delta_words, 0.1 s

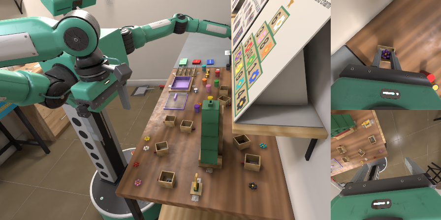R -174 296 389, 0 100 0, -42 0 -91, 110. L 426 648 1275, 18 91 -37, -90 0 -44, 27. Base. Camera 697, -9 59 80, 99 14 0

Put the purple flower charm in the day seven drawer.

R right 0 L right 1 down 7 near 1 tipaway 0 close 27 B500500500
